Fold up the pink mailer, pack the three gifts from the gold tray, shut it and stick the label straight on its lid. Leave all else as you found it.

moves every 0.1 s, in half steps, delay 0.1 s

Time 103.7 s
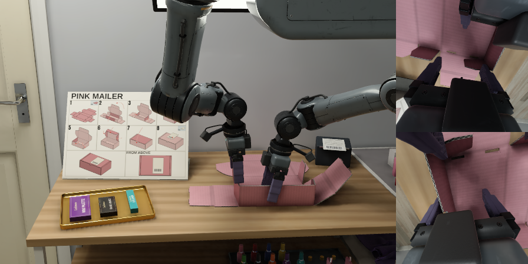C519 R552663572479598499497500600094e619567522 L529649581509599505503504400093e487569509

R500520500
R500514498 L498508496
R500514498 L498494504
R500518498 L497478518
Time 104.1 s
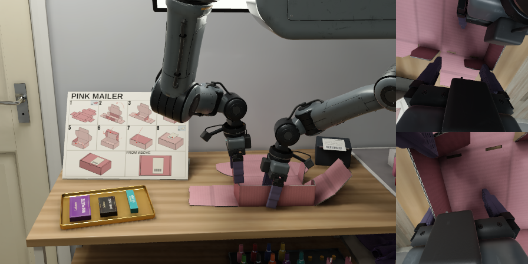C519 R552665573479598500498499600093e618567522 L529649581509600505503504400094e487569509

R500518498 L496476548504500500500
L497484574504500500500
L496498584504500500500
L496510578504500500500
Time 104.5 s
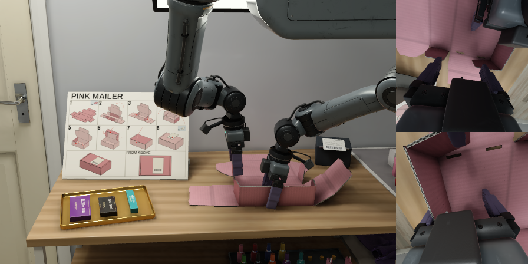C519 R552666573480598502498498600094e619567522 L529645596509599507503507400094e489565520

L497526556504500500500
L498536536
L499540516
L500536506
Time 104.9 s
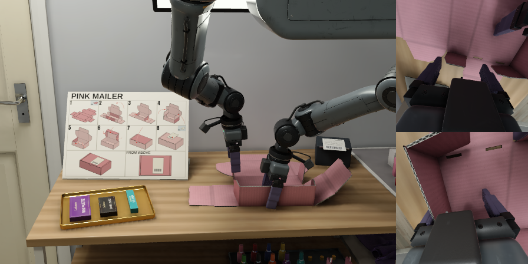C519 R552666573480598502498498600094e619567522 L529651604509599508503508400094e493559529

L498522500
hold
hold
hold
